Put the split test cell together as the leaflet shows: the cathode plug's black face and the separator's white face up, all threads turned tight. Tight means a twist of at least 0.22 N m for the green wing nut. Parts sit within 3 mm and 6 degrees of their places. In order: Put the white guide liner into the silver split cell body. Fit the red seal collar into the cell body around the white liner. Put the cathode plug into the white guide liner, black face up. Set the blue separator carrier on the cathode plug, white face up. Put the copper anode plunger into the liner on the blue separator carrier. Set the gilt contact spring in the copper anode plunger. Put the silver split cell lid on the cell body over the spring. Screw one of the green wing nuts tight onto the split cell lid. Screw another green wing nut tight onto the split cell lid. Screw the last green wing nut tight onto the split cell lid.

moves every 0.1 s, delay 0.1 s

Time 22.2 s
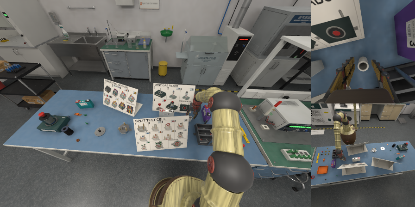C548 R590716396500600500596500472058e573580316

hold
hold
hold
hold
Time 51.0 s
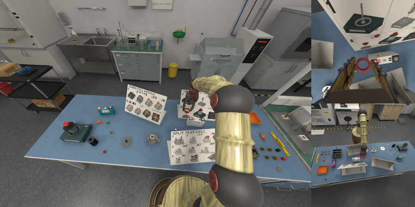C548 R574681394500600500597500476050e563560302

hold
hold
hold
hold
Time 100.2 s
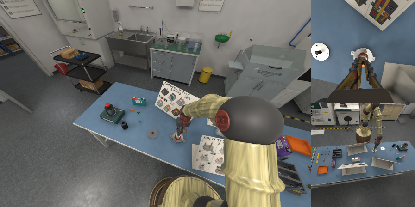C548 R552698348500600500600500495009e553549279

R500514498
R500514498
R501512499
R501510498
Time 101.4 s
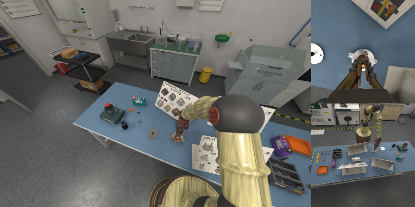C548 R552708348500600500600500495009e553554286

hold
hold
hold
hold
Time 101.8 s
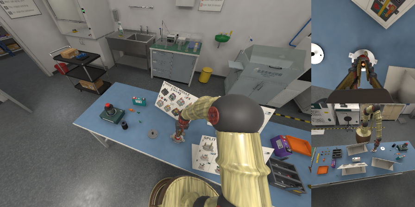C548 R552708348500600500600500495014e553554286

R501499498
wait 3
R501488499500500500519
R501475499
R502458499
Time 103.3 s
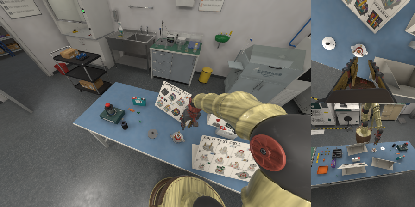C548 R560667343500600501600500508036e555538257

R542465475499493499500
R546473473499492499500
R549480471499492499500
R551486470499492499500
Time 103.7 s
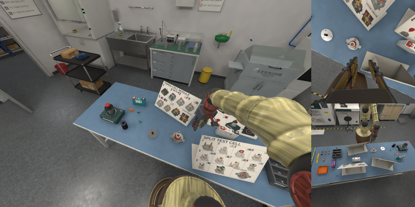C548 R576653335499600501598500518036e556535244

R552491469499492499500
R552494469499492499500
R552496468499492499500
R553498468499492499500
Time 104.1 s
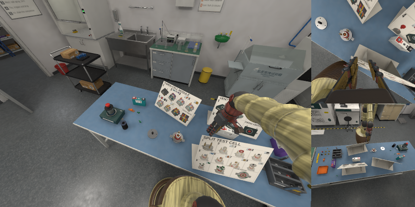C548 R595649323499600500596501529036e556534238

R553499468499492499500
R552500469500493499500
R552500469500493499500
R552502468499492499500
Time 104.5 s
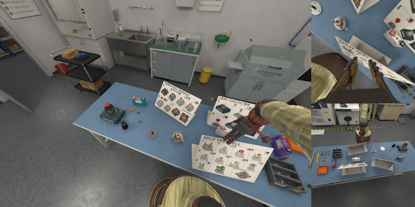C548 R616649311499600501592501539036e557534238

R552504468499492498500
R552505468499492498500
R551506468499492499500
R551508468499492499500
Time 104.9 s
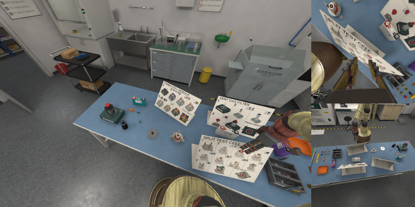C548 R636651299499600501587500548036e563534241

R550510469499492499500
R549512469499492499500
R549513469499492499500
R549515469500492498500
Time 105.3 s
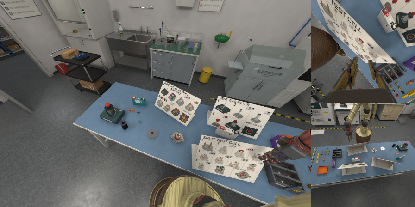C548 R656654288499600500582501558036e575537245

R548517469500492498500
R547519469499492499500
R546521470499492499500
R546522471500492499500
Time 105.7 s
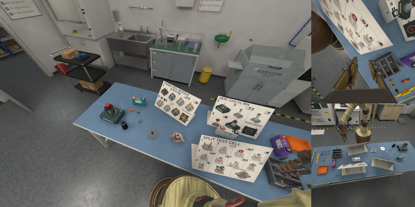C548 R675661276499600500575501566036e589541246

R546522471500493499500
R546522471499493499500
R546522471499492498500
R546523471500492498500
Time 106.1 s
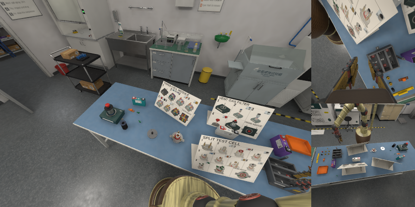C548 R694670265498600500568501574036e606549245

R546523471500492499500
R546524471500492499500
R547524472500492499500
R546524472500492499500
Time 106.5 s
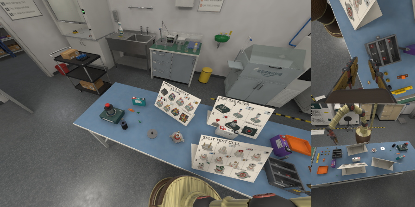C548 R712680254499600500559501581036e621560242

R546524473500492498500
R545525473500492498500
R545525473499492498500
R546526473499492499500
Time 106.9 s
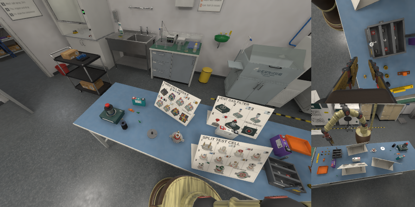C548 R730690243499600501550500587036e636574238

R546527473500492499500
R545530474500493499500
R542532475500493499500
R536535478500495499500
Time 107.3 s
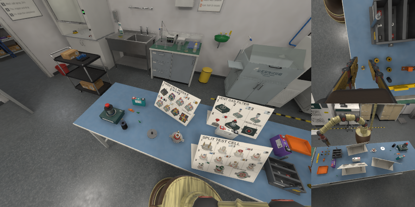C548 R748701233499600500540500591036e650595233

R530536482500497498500
R519531488
R509523494
R502511498
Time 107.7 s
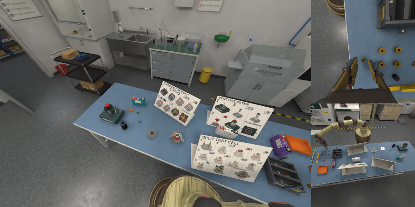C548 R761715226499600500536500593036e659619229

R498504499
hold
hold
hold
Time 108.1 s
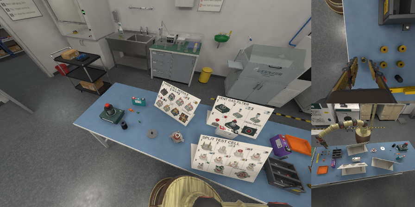C548 R762718225500600500536500593036e660622229

hold
hold
R496498500
hold
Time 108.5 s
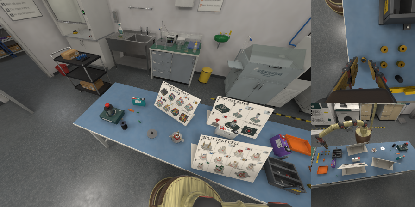C548 R762718225500600500536500593036e660622229

R496498500
hold
hold
R498498500
R498503501
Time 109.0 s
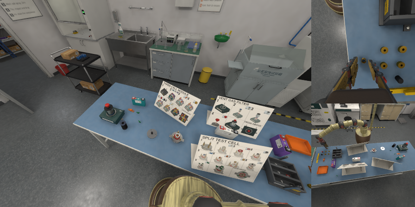C548 R761718226500600500536500593036e659621229

R499509502
R498512501
R498510500
R498505499
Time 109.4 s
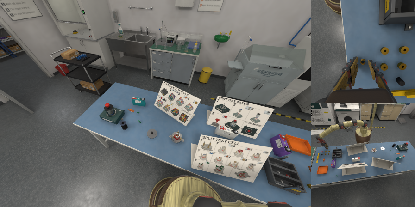C548 R762722226500600500536500593036e660624230

hold
hold
R497498500500500500477
hold
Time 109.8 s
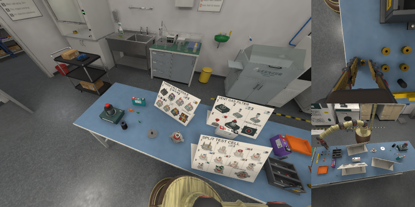C548 R762724226500600500536500593036e660625230

hold
hold
hold
hold
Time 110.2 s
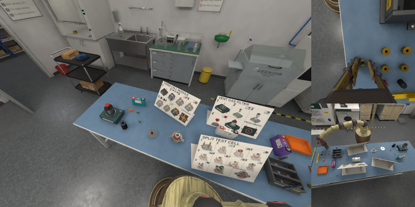C548 R762724226500600500536500593028e660625230

hold
hold
hold
hold
R495486500
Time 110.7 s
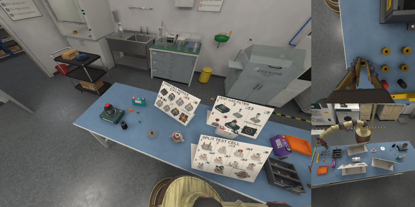C548 R762724226500600500536500593017e660625230

R491474502
R482460506
R469457510
R459456513
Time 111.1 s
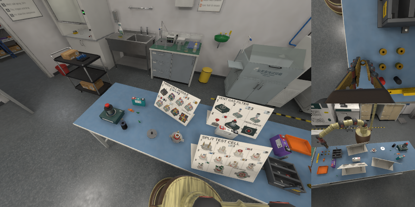C548 R758716228500600500536500593017e657614230

R454459515
R451465517
R451469519
R450471520
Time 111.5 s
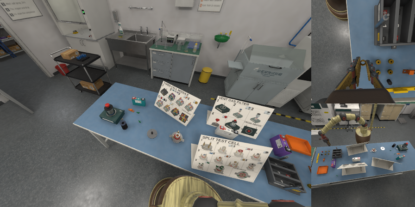C548 R742700234501600500536500593017e645587233

R449471521
R449471522
R449471523
R450472524
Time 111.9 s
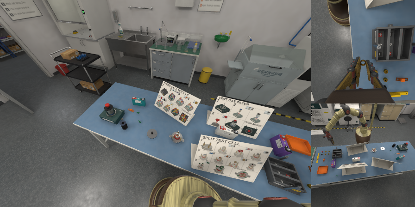C548 R722689242501600500536500593017e630568237

R451473525
R451474526
R451474526
R451474528
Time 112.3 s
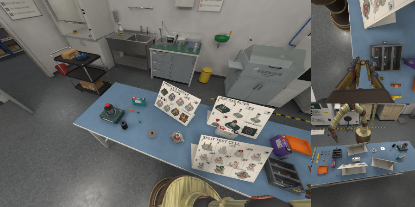C548 R703679252501600500536500593017e614555241

R451475528
R451476529
R452476530
R453476531
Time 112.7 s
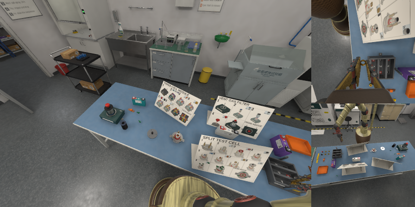C548 R684670263501600499536500593017e597545243

R452476531
R452477531
R451479531
R451481532
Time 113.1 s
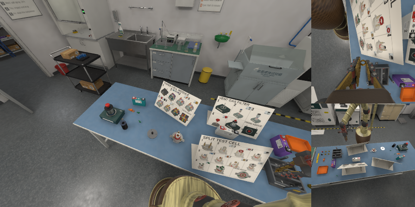C548 R666661276501600499536500593017e580539244

R450482532
R450484532
R450486532501499501500
R450487532
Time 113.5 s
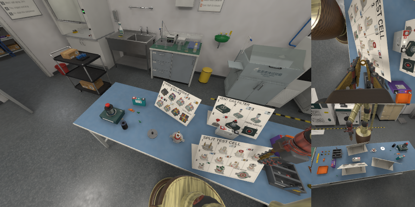C548 R646654288501600499536501593017e567536242

R449488533501500501500
R449489533
R449491533
R448493532
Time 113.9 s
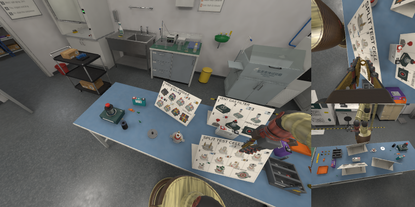C548 R626650301501600499536500593017e558534238

R448494533
R448495533
R449496533
R449498532
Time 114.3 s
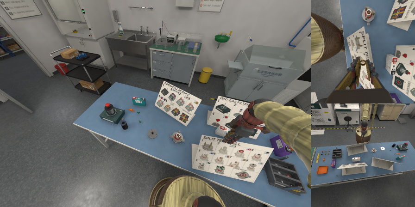C548 R606648314501600499536500593017e554534235

R448500532
R448502532
R448505533
R450510532
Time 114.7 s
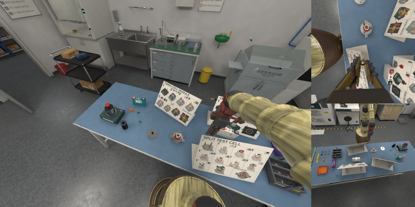C548 R585649326501600499536501593017e555534238

R452518530
R456527527
R460535525
R466543521
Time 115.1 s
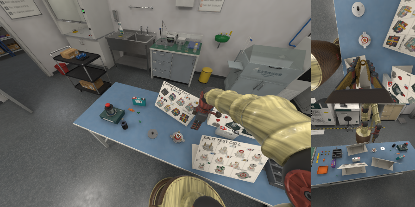C548 R566656338501600499536501593017e555535248

R473549517
R480554512
R485556509502500501500
R491555505
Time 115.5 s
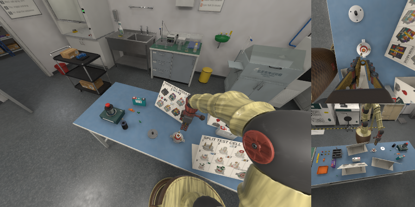C548 R555675345501600498536501593017e554541264

R495552503
R498541502
R499528501
R500513500
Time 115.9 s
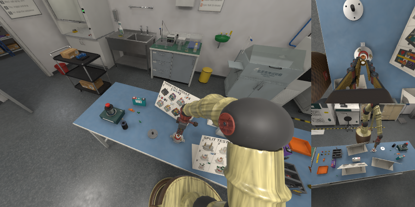C548 R552696346500600499536501593017e553548277

hold
hold
hold
hold
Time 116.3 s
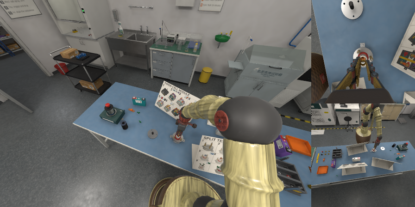C548 R552700347500600500536500593017e553550279

hold
hold
R502499498
R503499498
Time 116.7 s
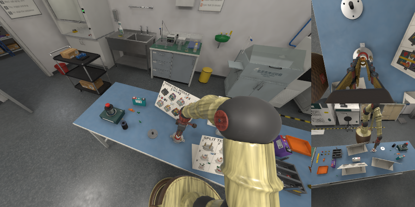C548 R552700347500600500536500593017e553550280

hold
hold
hold
R501506499
R502513498
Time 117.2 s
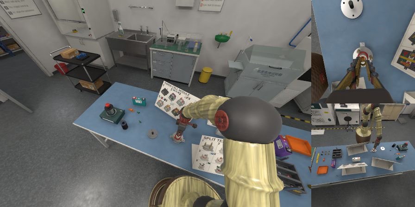C548 R552700347500600500536500593017e553550280

R502516498
R501513499
R500510499
R500508498
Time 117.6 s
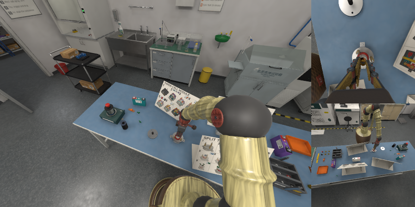C548 R553706347500600500536500593017e553553283

R501504498
hold
hold
hold
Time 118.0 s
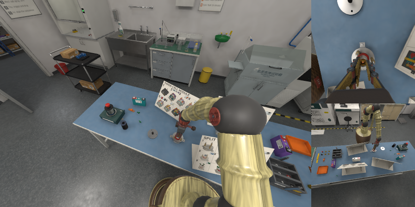C548 R553708346500600500536500593017e553554285

R500499499500499500510
R500499499500499500509
hold
hold
hold
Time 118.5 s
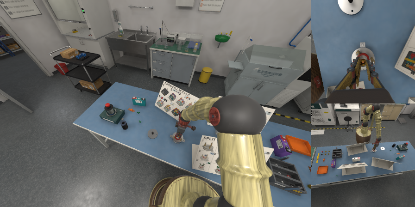C548 R552708347500600500535500594018e553554285

R501499498
hold
hold
R501488498500500500512
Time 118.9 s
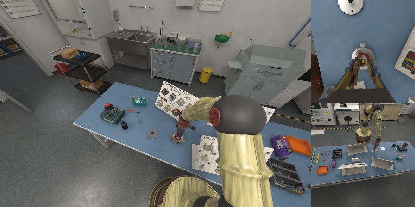C548 R552708347500600500535500594026e553554285

R499477499
R492466502
R481464503
R465469506500499500500
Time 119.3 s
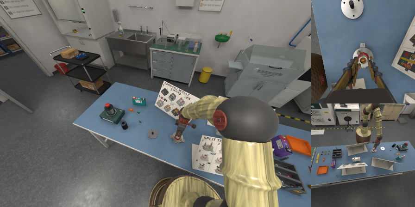C548 R550699347500600500535500594036e552550280

R453478508
R446490510
R444499511500499501500
R444507510500498501500
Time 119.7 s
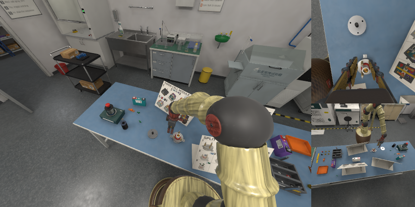C548 R532692351501600500534500594038e546548278

R445512510
R446518509500498501500
R449524509
R456531507
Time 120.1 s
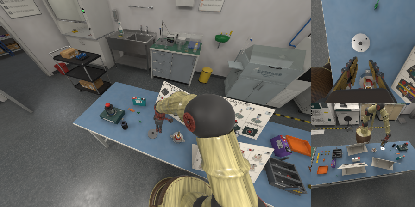C548 R510698355501600500532500595038e536553285

R465535506501499502500
R479531503
R491522501
R498511499
